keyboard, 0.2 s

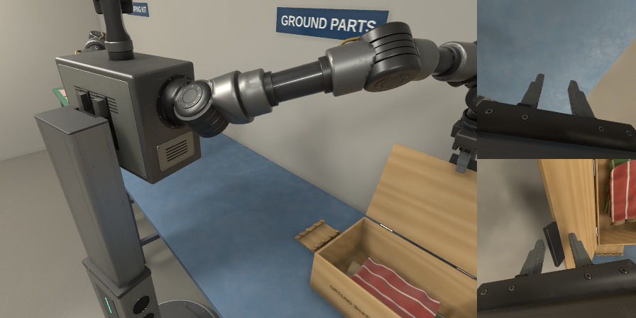R 591 393 657, 23 96 17, -76 28 -58, 41. L -375 564 1288, 0 100 0, -62 0 -79, 42. Base. Camera 803, -1 49 87, 100 1 0

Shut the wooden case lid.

R> a6 s5 i1 x1
